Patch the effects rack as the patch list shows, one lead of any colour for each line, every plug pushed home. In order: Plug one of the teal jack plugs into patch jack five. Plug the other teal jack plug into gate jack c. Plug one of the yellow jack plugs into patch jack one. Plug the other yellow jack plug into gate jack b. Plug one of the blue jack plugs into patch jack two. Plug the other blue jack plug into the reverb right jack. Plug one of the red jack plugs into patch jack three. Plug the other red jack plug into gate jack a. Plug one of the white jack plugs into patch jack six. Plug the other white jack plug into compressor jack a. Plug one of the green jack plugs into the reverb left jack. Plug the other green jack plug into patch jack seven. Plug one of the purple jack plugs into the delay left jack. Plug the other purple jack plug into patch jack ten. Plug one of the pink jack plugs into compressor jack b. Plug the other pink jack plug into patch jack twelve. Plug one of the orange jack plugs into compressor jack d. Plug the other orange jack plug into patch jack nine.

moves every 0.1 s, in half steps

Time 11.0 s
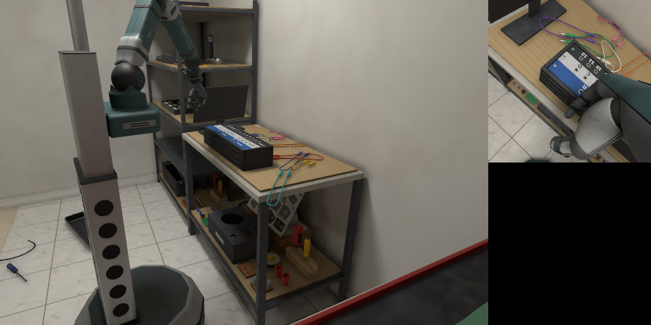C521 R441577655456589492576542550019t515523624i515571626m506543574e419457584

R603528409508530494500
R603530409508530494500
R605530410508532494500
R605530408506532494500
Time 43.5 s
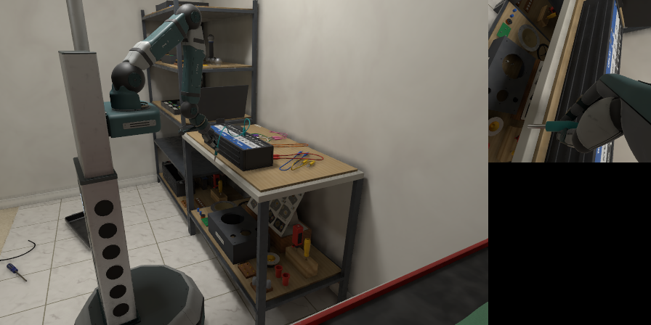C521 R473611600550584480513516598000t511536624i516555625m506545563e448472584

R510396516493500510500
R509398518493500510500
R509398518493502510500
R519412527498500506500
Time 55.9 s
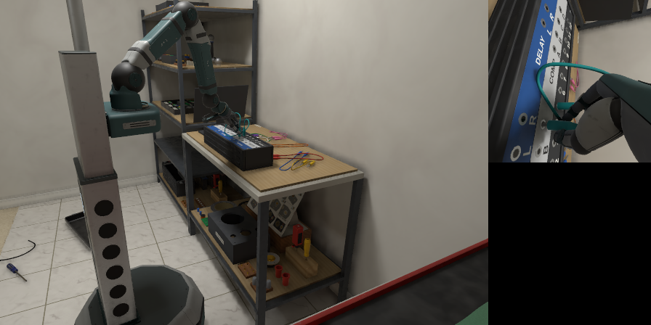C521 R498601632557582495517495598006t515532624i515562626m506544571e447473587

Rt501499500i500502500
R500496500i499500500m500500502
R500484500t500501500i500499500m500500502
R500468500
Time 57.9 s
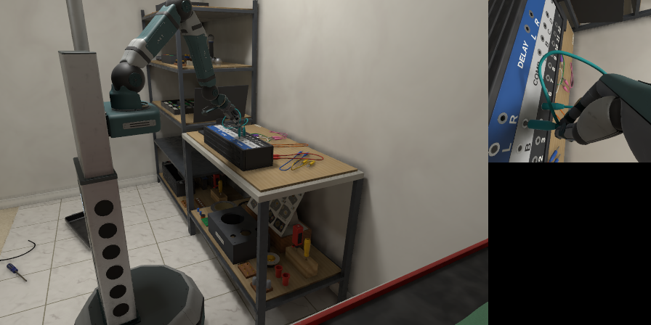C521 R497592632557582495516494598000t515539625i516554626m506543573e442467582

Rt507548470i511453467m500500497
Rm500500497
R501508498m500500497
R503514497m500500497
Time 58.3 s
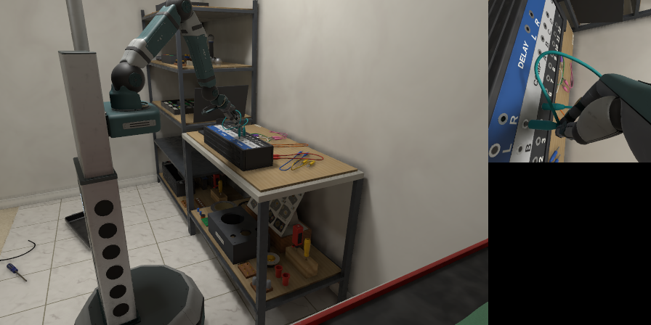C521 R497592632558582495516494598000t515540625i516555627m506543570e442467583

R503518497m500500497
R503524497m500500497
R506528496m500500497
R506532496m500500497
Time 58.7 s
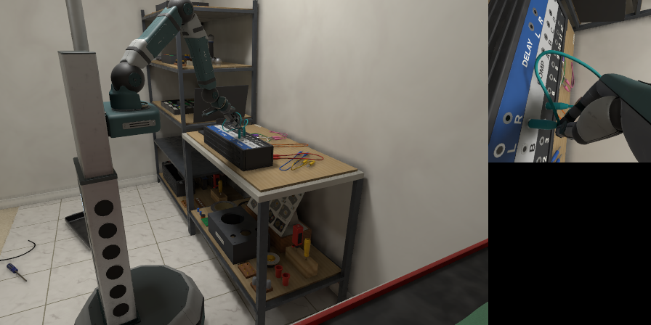C521 R498595632558581495517494598000t515540625i516555627m506543566e444469584

R505526497
R503524497m500501498
R503526497
R503524497497502503500m500501499
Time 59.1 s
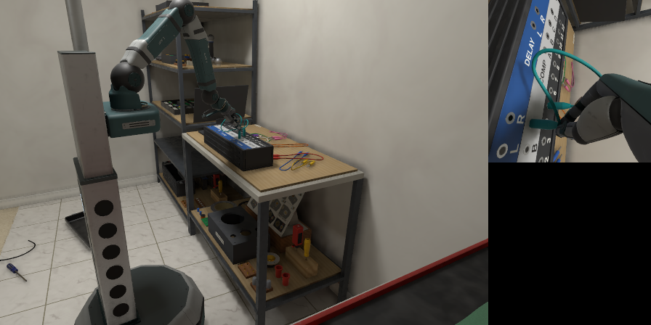C521 R498596632558581496517493598000t515541625i516555627m506544563e445470585

Rm500501499
hold
hold
R503514499497500503500
R500506500t507545471i511454469
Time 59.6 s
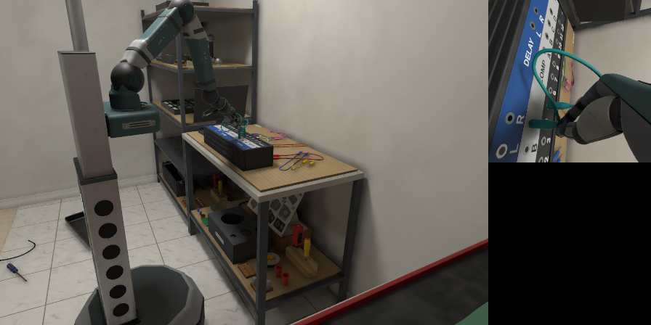C521 R498595632558581496517493598000t515541625i516556627m506545563e444470584

R500506500t505534481i508463479m500500502
R502508501t502510494i503486493m500499504
Rt500493499i500505498m500499509
Rt500490500i499508499m500498509
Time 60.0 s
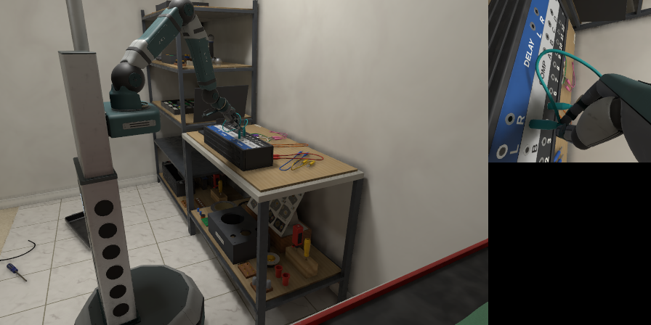C521 R498596632557582495517494598000t515538623i516558625m506544569e444469584

Rt500489501i499508499m500499506
Rt500493501m500500503
Rt500498500i500502500m500500502
Rt500501500i500499500
Rm500500501
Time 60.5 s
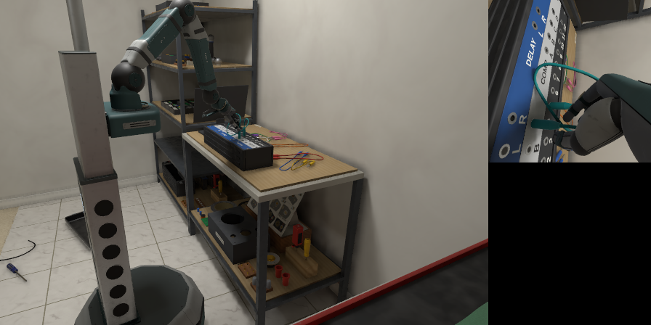C521 R498596632557582495517495598008t515531624i515563625m506543574e444470584

hold
hold
R492468499500498500500
R483434501
R471410499500496500500
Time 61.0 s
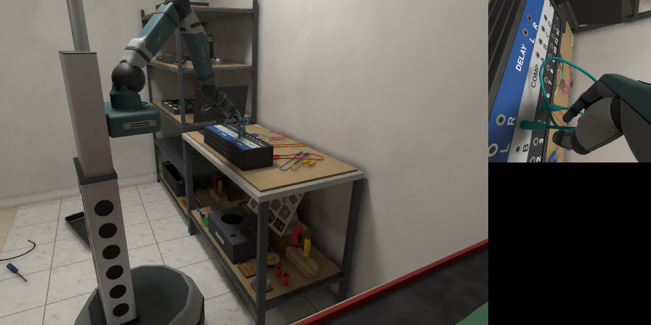C521 R496588632557582496516494599007t515531624i515563625m506543574e441465581

R462410494500496500500
R442440477503498505500
R427476458503504509500t500505500i500497501
R445502436506514514500
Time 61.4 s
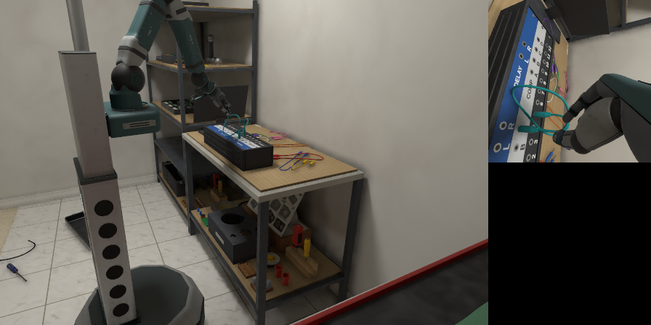C521 R483577626554584497516493598005t515533625i515562626m506543574e429454572

R480510420508528520500t500505500i501496500
R527512416510540520500t500504499i501495499
R563512422510546520500t501514495i502485495m500500497
R586514429510548520500t500505498i500494498m500500499
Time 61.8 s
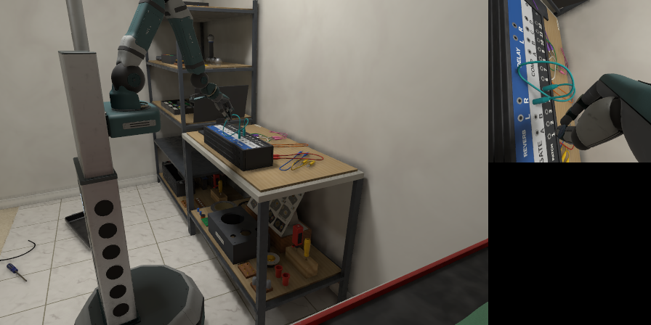C521 R489580610539591491544490589000t516541623i517553624m507543573e430452566

R598518437511548518500t501511496i502489496m500500497
R611522449513546517500t501511496i502489496m500500497
R622530459513544517500t500504499i500497499
R629542466512540514500t500498501i500503501m500500497
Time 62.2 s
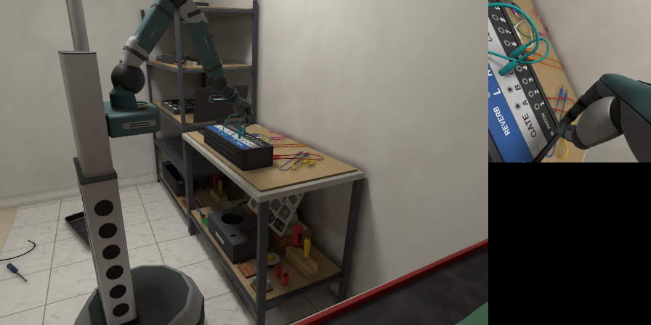C521 R511585601524597489571490570000t515542623i517553624m507543570e442457564

R628552468511536512500t500496501i500504501m500500504
R626558467510532509500t500495501i500504501m500500502
R624560468508528507500
R621564470508528507500i499501501m500500502
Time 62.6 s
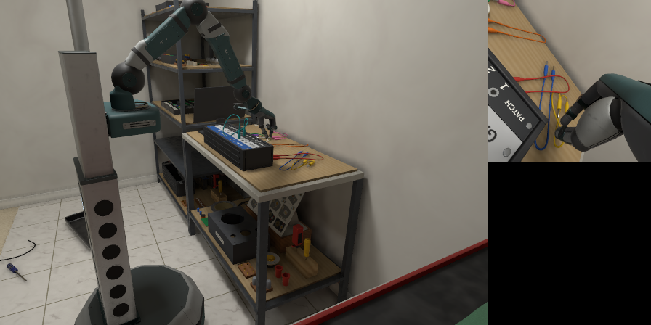C521 R535597596514599492585492552000t515537624i517557625m507543572e459471565

R619568469510528507500t500500501
R612570471512528508500
R603570474512526508500
R590566476512524508500
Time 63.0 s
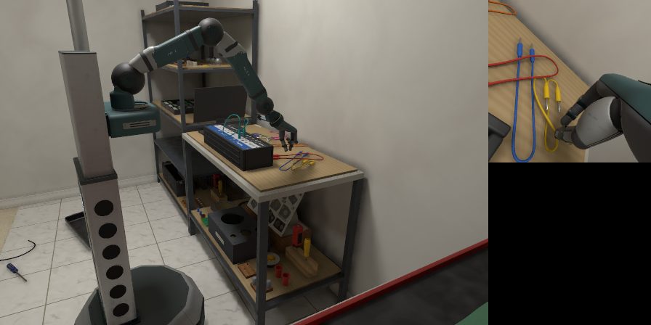C521 R556611591506600497594495534000t515537625i516557626m507543574e473489563

R576558480511522506500
R546538487508514502500
R519516493
hold
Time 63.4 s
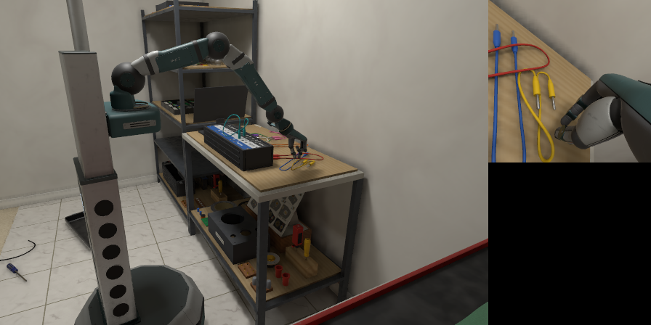C521 R564617589504600501597496525000t515537625i516557626m507543574e478501562

hold
R491516510476466490500
R480534517456436481500
R481546513453436476500
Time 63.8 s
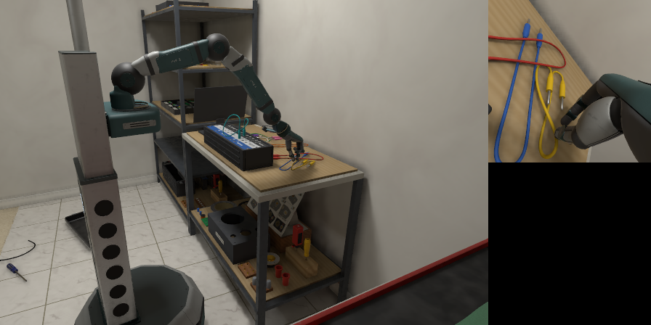C521 R563620590511599488589496546000t515537625i516557626m507543574e478502564

R491546501467454479500
R499538489481476488500
R502530482493494496500
R503522478
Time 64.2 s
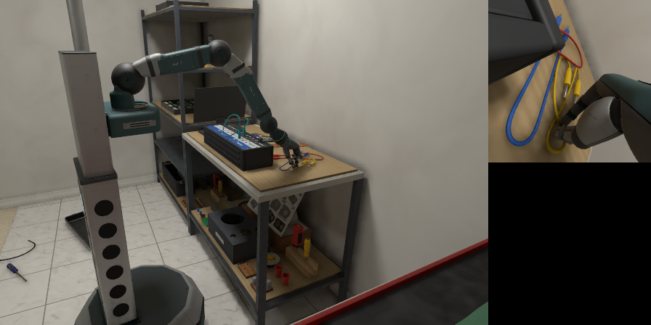C521 R563629587525594476577496564000t515537625i516557626m507543574e480507564

R500518481500504500500
R500510487i500499499
hold
Ri501498499
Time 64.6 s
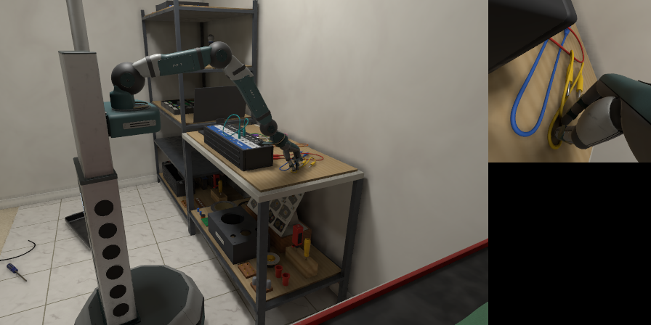C521 R563630585525594476577496563000t515537625i516558626m507543574e480509563

hold
R499502497i501497500
R494500486500502500500
R485500468502506501500i500496499
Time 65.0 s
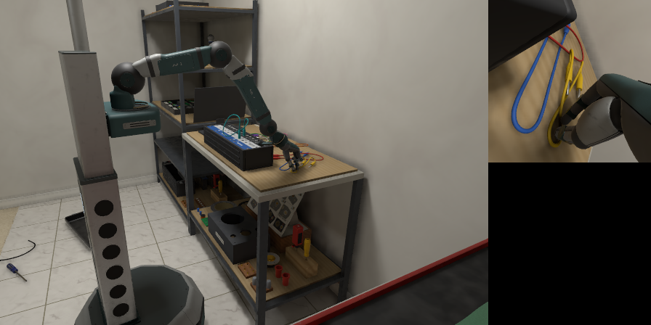C521 R562630585525594476578496563000t515537625i516559626m507543574e480509563

R476502444505514504500
R469500427508522507500
R465500419510526507500i500497499
R461502418511526506500t499498500
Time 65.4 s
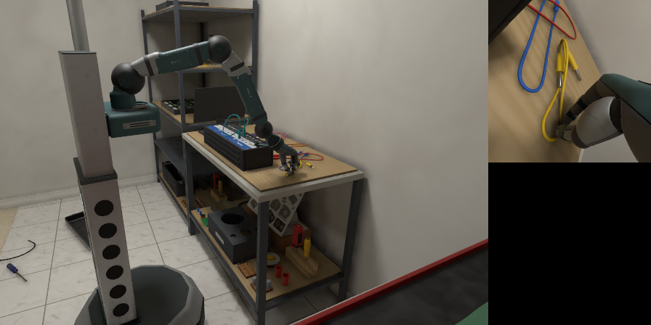C521 R555630570517596478587496549000t516540624i516555625m507543574e481504557

R456502421509526505500t499498500
R449502425509524505500t499495501
R441502429507522504500t498494501i500499500
R437502434507520504500
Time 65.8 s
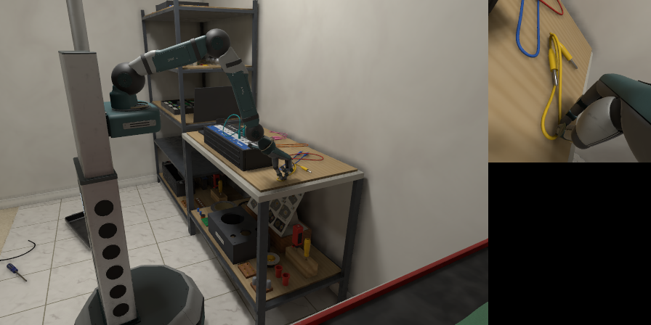C521 R544631556511598482594495534000t516541623i516555625m507543574e480499549

R435502435507520504500t498493502i499500500
R435502435507520504500t498493502
R433502434508522502500t498492502i500501500
R438498438506520502500
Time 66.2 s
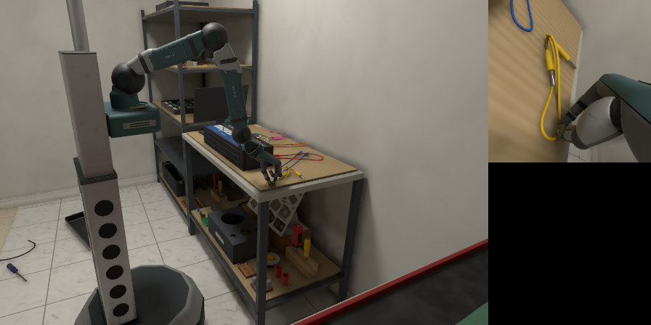C521 R531630543508599486598495519000t516540623i516555625m507543574e479494542

R460476462504514501500t497491502
R489448490501504503500i499502500
R512428514497494501500t500499500i500501500
R526424531492484498500t501497499i499507500
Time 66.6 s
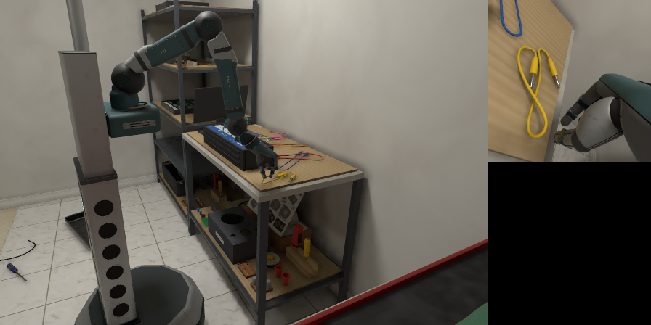C521 R529620542507599486598496519002t514532625i516556625m507543574e474485540

R541436549487472496500t502495499i499510500
R553452563481464494500
R561462572480460491500
R562462575478458489500t500499500
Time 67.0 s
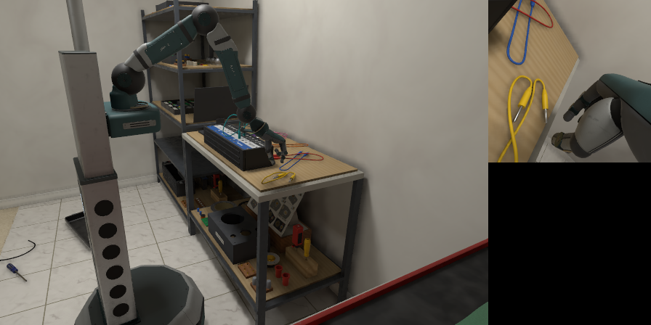C521 R541610555517596476590495543012t515527624i515566625m507543574e470480547

R563460577476458488500
R560462574478462489500
R538476550485476493500
hold
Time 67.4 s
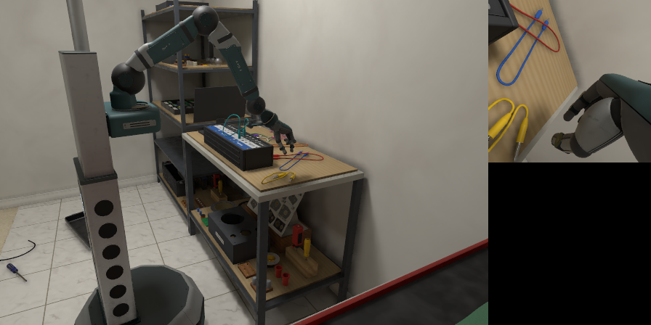C521 R551603566529591469578497562012t515527624i515566625m507543574e469480553

R501498504
hold
hold
hold
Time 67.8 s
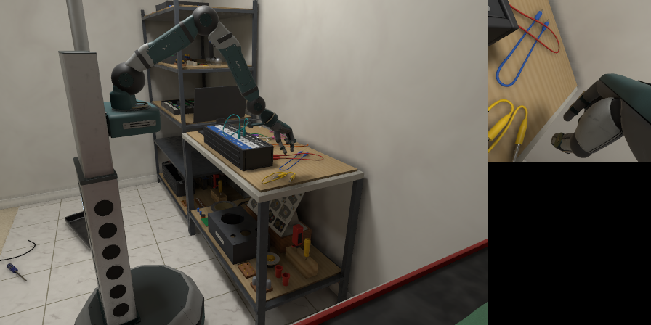C521 R551603566529591469578497562012t515527624i515566625m507543574e469480554

R482520471515522505500t500505500i501491500
R463540444530542512500
R455550431536552514500t500505500i500496500
R456548433534552513500t500504500i500496500
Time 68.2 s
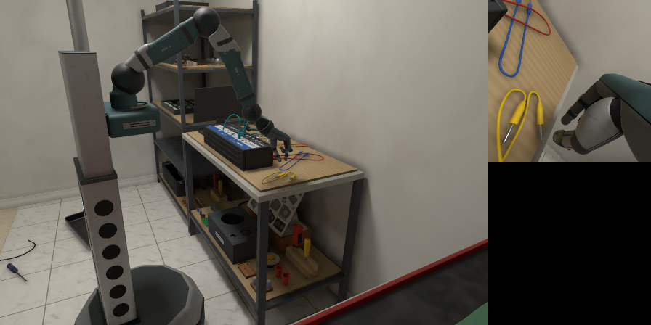C521 R543611557515597481593493537004t515532624i516559625m507543574e471481549

R458546436530550510500t500504500
R461544439529546509500t500504500
R465548447523540507500t500503499i501497499
R474550458519532506500t501511496i502489496m500500498
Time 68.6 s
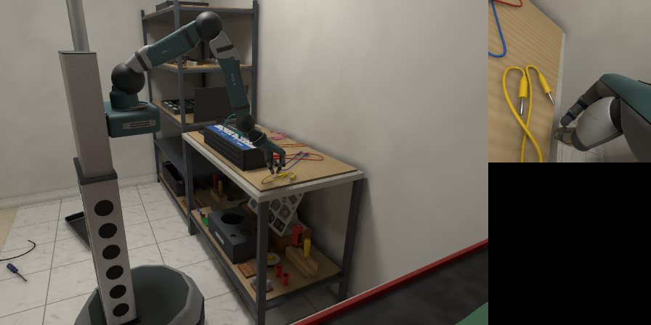C521 R535621546505600497600495506000t516537624i516555625m507543574e474486543

R480558477511520504500t500503499i501496499m499500500
R489556496506508502500t500508497i501492497m500500498
R481542519504500499500t500508498i501493497m500500497
R473522540504498499500t500500501i500501500
